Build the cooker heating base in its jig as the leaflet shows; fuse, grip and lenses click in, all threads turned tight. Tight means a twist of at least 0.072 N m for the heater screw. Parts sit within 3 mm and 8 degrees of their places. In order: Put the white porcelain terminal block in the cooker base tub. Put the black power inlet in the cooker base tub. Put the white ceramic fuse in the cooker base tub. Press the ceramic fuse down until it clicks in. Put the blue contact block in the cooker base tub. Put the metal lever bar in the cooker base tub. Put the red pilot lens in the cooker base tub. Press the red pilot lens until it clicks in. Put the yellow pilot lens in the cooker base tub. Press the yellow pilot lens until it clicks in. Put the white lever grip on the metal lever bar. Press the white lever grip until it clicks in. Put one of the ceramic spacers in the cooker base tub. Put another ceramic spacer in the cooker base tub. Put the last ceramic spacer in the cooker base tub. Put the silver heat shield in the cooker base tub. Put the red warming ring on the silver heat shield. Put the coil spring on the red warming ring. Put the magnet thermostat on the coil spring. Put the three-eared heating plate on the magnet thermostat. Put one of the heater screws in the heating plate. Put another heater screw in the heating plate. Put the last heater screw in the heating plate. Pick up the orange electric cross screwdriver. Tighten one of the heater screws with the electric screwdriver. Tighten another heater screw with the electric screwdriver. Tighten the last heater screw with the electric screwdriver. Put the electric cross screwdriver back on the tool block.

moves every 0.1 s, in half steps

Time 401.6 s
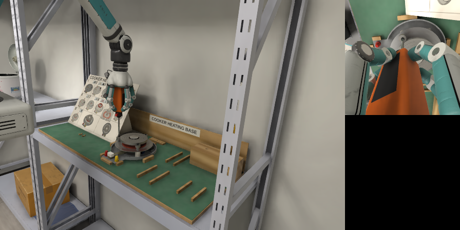C517 R453567476498600499599502486041t500472646i525490646m517523645r482523645l474490646e409439412

R500508496
hold
hold
hold
hold
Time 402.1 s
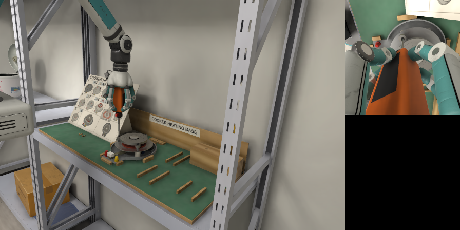C517 R453567476498600499599502486041t500472646i525490646m517523645r482523645l474490646e410439412

hold
hold
hold
hold
hold
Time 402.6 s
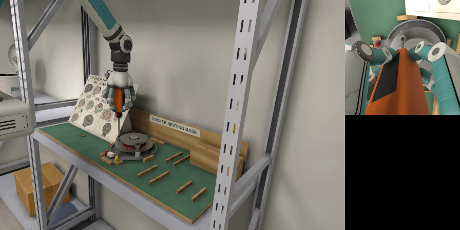C517 R453567476498600499599502486041t500472646i525490646m517523645r482523645l474490646e410439412

hold
hold
hold
hold
hold
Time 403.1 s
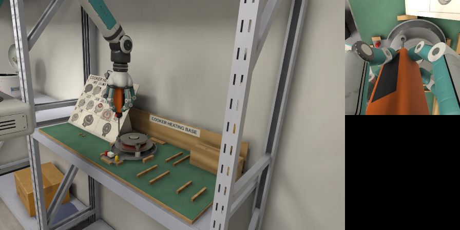C517 R453567476498600499599502486041t500472646i525490646m517523645r482523645l474490646e410439412

Ri455508464m492464478l546510462
hold
hold
R498506496
Ri456508466r510464477l547509461
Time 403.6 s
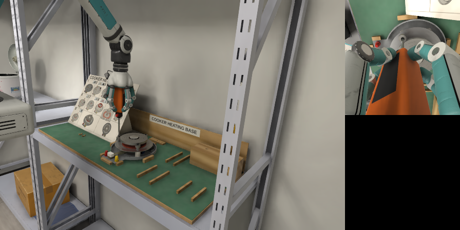C517 R453567476498600499599502486041t500472646i525489646m518522645r483524645l475491646e410439412

hold
Ri455510465m488466479r508462477l548507459
Ri455512465m485468479l548504459
Ri455515465m481470479r504460477l547500460
R500504500500498500500t500541468i454517464m479472479l546498461
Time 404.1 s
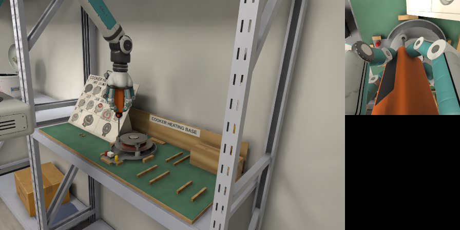C517 R453567476498600499599502488042t500473646i527485646m526518645r489526644l477495645e410439412

R500500498500490500500m478472479l546497462
R498498498500484500500m478471478r503459476l545497464
R498498496500480500500
R498498496500480500500i453516462m479470477r505460476l545499464
R498498496500482500500i452516460l545502464
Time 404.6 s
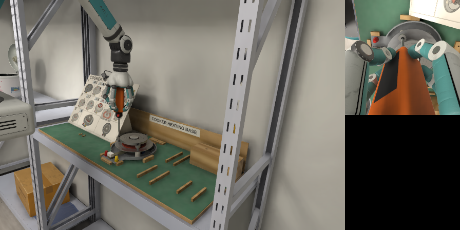C517 R453567476498600498600502504041t500472646i527488646m520521646r484523645l476491646e409439412

R498496496500486500500
hold
Ri453512461m485467478r510463476l546506463
R500498496500502502500
hold
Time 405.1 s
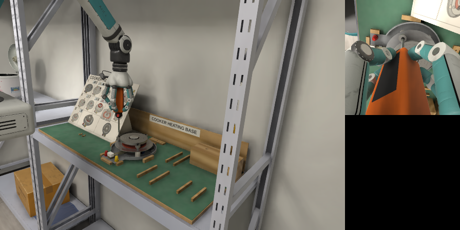C517 R453567476498600498599502511041t500472646i526490646m517523645r482523645l475490646e409439412

hold
R500498496500494500500
R500498498500482502500
R500498498500482502500
hold
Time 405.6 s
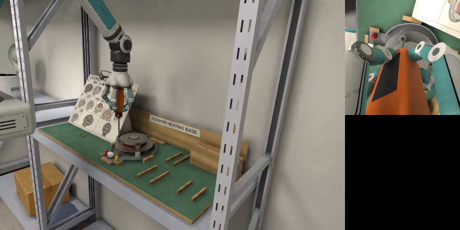C517 R453567476498600499598502520041t500472646i525491646m516523645r481522645l475489646e409439412

Rm488466478r511464477
hold
hold
Ri453510460m489465478r512465477l546508462
R500498496500496500500
R500498496500484500500
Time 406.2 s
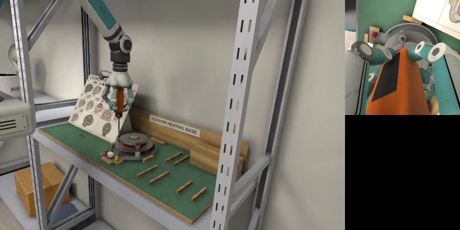C517 R453567476498600499598502521041t500472646i525491646m516523645r481522645l475489646e409439412

R498496496500480500500i454510461m490465478
R500498498500488502500
R500498498
hold
Rt500542467i453510460l546509462
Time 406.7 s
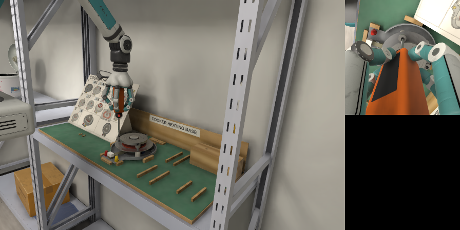C517 R453567476498600498595502530041t500472646i525491646m516523645r481522645l475489646e409439412

R498496496500496500500
R500496496500484500500
R500498496500480500500i453509461m491464478
R500498496498488502500
Rr513467478l546511462
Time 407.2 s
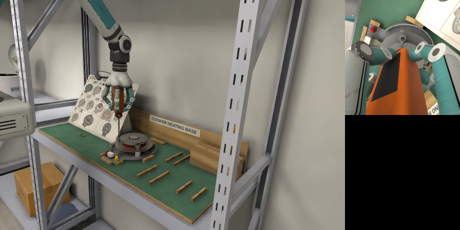C517 R453567476499600498592502539041t500472646i525491646m515524645r480521645l475488646e409439412

R500498496500498500500
hold
Ri453507461m493463478
R500498498498502502500
R500498498500512502500
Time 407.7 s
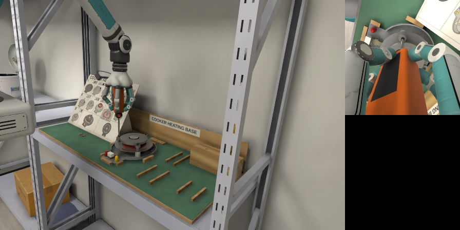C517 R453567476499600498592502538041t500472646i525491646m515523645r480522645l474489646e409439412

R500498496500518500500
Ri454507462r514467478
Ri455507464
hold
hold
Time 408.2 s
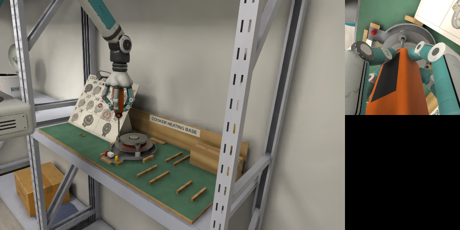C517 R453567476499600498595502531041t500472646i525490646m516523645r481522645l475489646e409439412

Ri454508463l547511461
R500496498
R500494498
R500492496
R500488496
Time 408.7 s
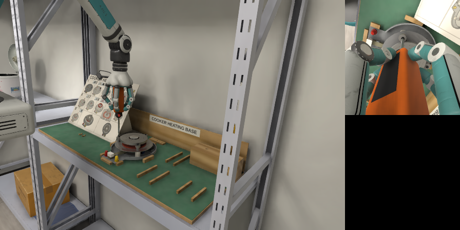C517 R453566476499600498595502531041t500472646i525490646m516523645r481522645l475490646e409439412

R500486496
R500486498
R500486498
hold
hold
